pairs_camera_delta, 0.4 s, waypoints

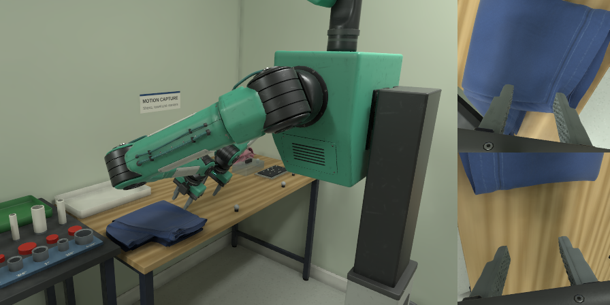R -81 146 1444, -37 69 62, -77 -60 21, 56. L -181 184 1313, -42 72 56, 76 61 -21, 47. Base. Camera 702, 3 -96 -27

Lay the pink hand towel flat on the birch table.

R: position x=+27 y=-22 z=+53 rotation rx=-6.2 ry=+3.1 rz=-18.0 | L: position x=+37 y=-16 z=+35 rotation rx=-8.6 ry=+1.2 rz=-17.4
